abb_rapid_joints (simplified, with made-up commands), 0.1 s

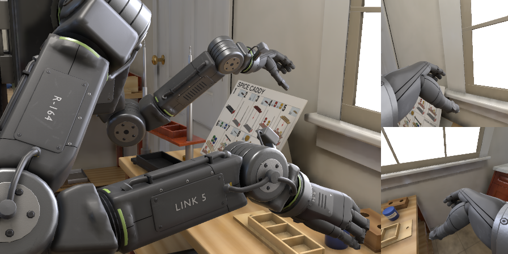R joints -44 34 26 135 36 -42 66, 372 -332 211, 45 54 -71, 77 -64 0, 72, tips 13 -3 105, 18 81 106, 3 82 105, -11 82 102, -24 83 89. L joints 25 10 -21 111 -24 -68 73, 630 159 354, 73 -20 -65, -59 -66 -46, 72, tips 12 3 105, 18 -82 106, 3 -81 105, -10 -82 102, -23 -81 89. Torso joints 831. Base. Camera -90 -867 526, 39 89 -24, 92 -40 1
T_ROB_R: MoveAbsJ [-43.7,34.1,26.4,135.5,36.3,-41.5,66.3], v10, fine, tool0;
T_ROB_R: g_MoveTo 72.1;
T_ROB_R: Set_thumb [12.7,-3.3,104.8];
T_ROB_R: Set_index [18.0,81.3,105.7];
T_ROB_R: Set_middle [3.2,81.6,105.4];
T_ROB_R: Set_ring [-10.7,82.1,102.2];
T_ROB_R: Set_little [-23.5,82.6,88.6];
T_ROB_L: MoveAbsJ [25.5,9.8,-20.5,111.4,-24.0,-67.9,73.4], v10, fine, tool0;
T_ROB_L: g_MoveTo 72.0;
T_ROB_L: Set_thumb [12.1,3.0,104.6];
T_ROB_L: Set_index [18.0,-81.7,105.6];
T_ROB_L: Set_middle [3.3,-81.4,104.9];
T_ROB_L: Set_ring [-10.3,-81.8,102.4];
T_ROB_L: Set_little [-23.4,-81.1,89.3];
Set_torso [830.6];
Set_base [0.0,0.0,0.0];

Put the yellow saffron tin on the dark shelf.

T_ROB_R: MoveAbsJ [-43.7,34.1,26.5,135.6,36.3,-41.6,66.3], v10, fine, tool0;
T_ROB_R: g_MoveTo 72.3;
T_ROB_R: Set_thumb [13.0,-4.0,104.7];
T_ROB_R: Set_index [18.0,81.4,105.7];
T_ROB_R: Set_middle [3.3,81.3,105.4];
T_ROB_R: Set_ring [-10.7,82.3,102.2];
T_ROB_R: Set_little [-23.6,82.5,88.6];
T_ROB_L: MoveAbsJ [18.8,12.2,-19.8,115.7,-27.1,-64.2,75.4], v300, fine, tool0;
T_ROB_L: g_MoveTo 71.8;
T_ROB_L: Set_thumb [12.1,2.9,104.6];
T_ROB_L: Set_middle [3.4,-81.6,104.9];
T_ROB_L: Set_ring [-10.3,-81.9,102.4];
T_ROB_L: Set_little [-23.5,-82.2,89.2];
Set_base [0.0,0.2,0.0];
